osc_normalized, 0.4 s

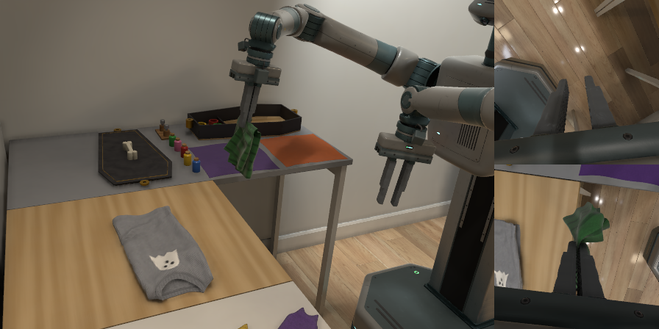R 725 -193 986, 17 0 -99, -98 -1 -17, 3. L 455 121 866, 13 0 -99, 92 -38 13, 26. Base. Camera 1217 924 1423, -38 -83 -42, -92 39 6

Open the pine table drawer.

[0.000, 0.000, 0.000, 0.000, 0.000, 0.000, 1.00, 0.374, -0.226, -0.183, -0.059, -0.296, 0.232, 0.60, 0.000, 0.000, 0.000]
